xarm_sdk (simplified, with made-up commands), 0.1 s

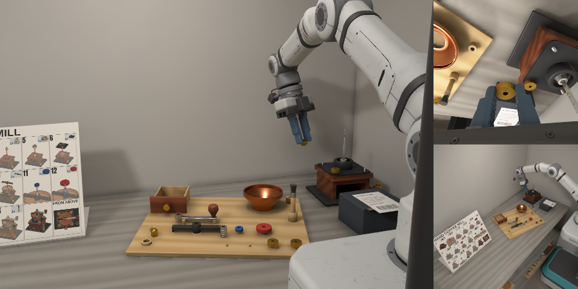R 690 -71 185, -34 -14 -93, 38 -93 0, 24. Base. Camera -391 449 488, 94 -23 -26, -25 -97 -3
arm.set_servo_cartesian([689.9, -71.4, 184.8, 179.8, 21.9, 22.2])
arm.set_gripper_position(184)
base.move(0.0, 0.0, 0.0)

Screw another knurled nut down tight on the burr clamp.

arm.set_servo_cartesian([704.7, -125.9, 181.2, 179.7, 21.8, 31.5])
arm.set_gripper_position(115)
base.move(-0.1, 0.0, 0.0)
